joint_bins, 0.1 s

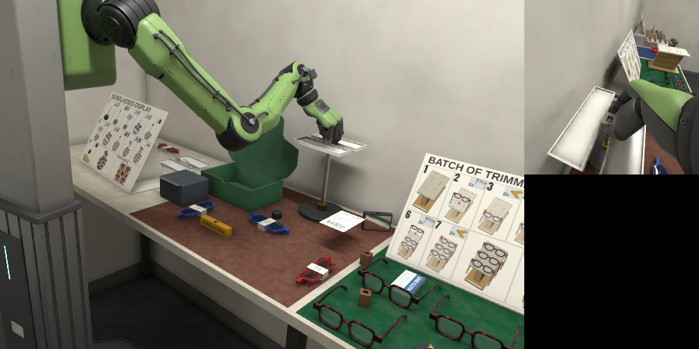R joints 25 36 92 -99 102, 557 -484 253, 45 0 -89, -21 -97 -11, 11, tips 15 29 124, 15 64 125, 6 45 63, -10 43 56. Torso joints 817. Base. Camera -652 -905 578, 83 44 -34, 49 -87 7

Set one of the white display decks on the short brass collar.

128 128 128 128 128 0 128 128 128 128 128 128 128 128 128 128 128 128 126 128 128 128
